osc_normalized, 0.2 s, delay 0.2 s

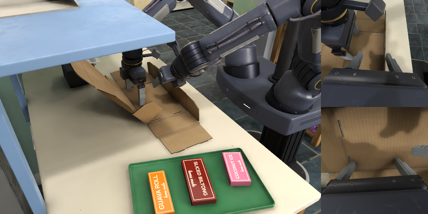R 592 -82 15, 1 0 -100, -8 100 0, 109. L 499 -22 74, 10 -70 -70, -99 -8 -7, 64. Base. Camera 829 719 542, -32 -75 -58, -92 40 -1

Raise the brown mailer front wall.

[0.000, 0.000, 0.000, 0.000, 0.000, 0.000, -1.00, 0.040, 0.050, -0.009, 0.000, 0.000, 0.000, -0.15, 0.000, 0.000, 0.000]
